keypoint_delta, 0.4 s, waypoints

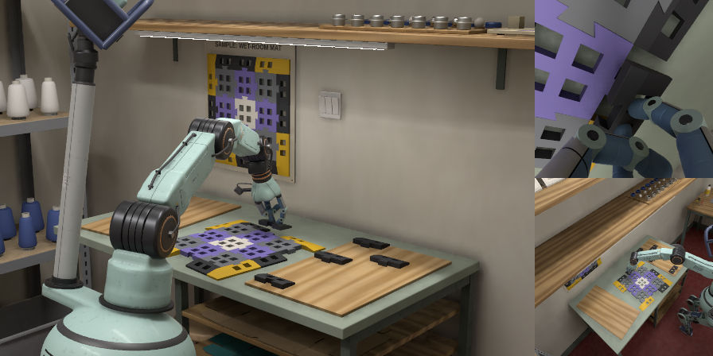R 17 696 2363, 22 96 19, 73 -29 62, 22, tips 0 29 103, 13 6 147, -14 7 147. Base. Camera 749, 0 23 97, 100 0 0

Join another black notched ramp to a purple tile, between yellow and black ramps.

R498503503510496508489505489t500500499i486498494m512499495 B500500500
